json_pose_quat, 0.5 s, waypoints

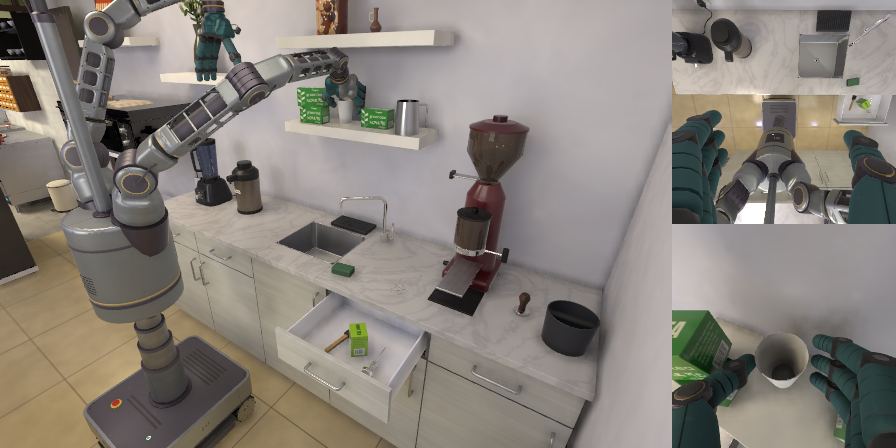R 1018 -391 1579, 72 36 -59, 44 -90 -1, 94, tips 0 -62 232, 37 60 235, 0 60 235, -37 60 235. L 548 -74 1728, 0 0 -100, 0 -100 0, 202, tips 0 120 232, 37 -117 234, 0 -117 234, -37 -117 234. Camera -509 -1427 1816, 73 53 -44, 58 -81 -2
{"right": {"position": [1.018, -0.391, 1.579], "rotation": [0.107, -0.868, -0.200, -0.441], "gripper": 0.094, "thumb": [0.000, -0.062, 0.232], "index": [0.037, 0.060, 0.235], "middle": [0.000, 0.060, 0.235], "ring": [-0.037, 0.060, 0.235]}, "left": {"position": [0.548, -0.074, 1.728], "rotation": [0.001, -1.000, 0.000, 0.001], "gripper": 0.202, "thumb": [0.000, 0.120, 0.232], "index": [0.037, -0.117, 0.234], "middle": [0.000, -0.117, 0.234], "ring": [-0.037, -0.117, 0.234]}}

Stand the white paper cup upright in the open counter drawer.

{"right": {"position": [1.022, -0.389, 1.576], "gripper": 0.081, "thumb": [0.000, -0.052, 0.231], "index": [0.037, 0.052, 0.234], "middle": [0.000, 0.052, 0.234], "ring": [-0.037, 0.052, 0.234]}, "left": {"position": [0.549, -0.074, 1.728]}}
